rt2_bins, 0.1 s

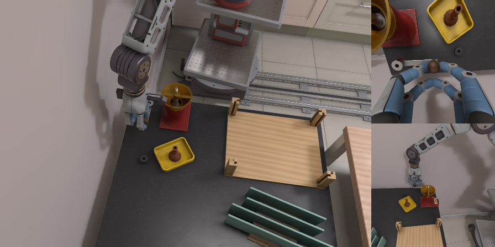R 935 -151 112, 1 1 -100, 99 14 1, 17, tips 18 -15 146, 18 19 147, -18 5 142, -18 -5 142. Base. Camera 1398 95 929, -52 -11 -85, -29 96 6

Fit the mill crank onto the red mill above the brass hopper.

0 127 131 146 128 128 128 249 128 128 128 128 128 128 128 128 128 128 128 128 128 128 128
